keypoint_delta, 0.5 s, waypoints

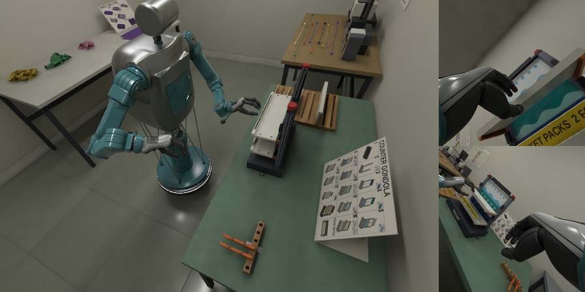R -186 578 495, 50 87 5, 86 -50 9, 19, tips 15 30 125, 24 64 126, 6 64 125. L 158 650 832, 89 20 -41, -18 98 8, 30, tips 15 -24 124, 24 -70 126, 6 -70 125. Base. Camera 1600, -4 74 67, 100 5 0

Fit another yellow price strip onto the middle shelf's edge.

R500500500496502500504497501t500500500i500500500m500499500 L509482565468560516495561504t500501500i500500500m500500500 B500500500
